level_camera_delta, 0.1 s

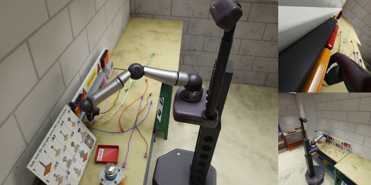R -314 1146 1172, -10 99 -3, 18 5 98, 7, tips 15 36 124, 23 58 125, 6 59 124, -10 43 56, -22 42 51. Base. Camera 2070, 0 62 78, 100 0 0

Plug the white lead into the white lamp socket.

R499500500500500500493t504523490i498487495m500490495r499500500l500500500 B500500500
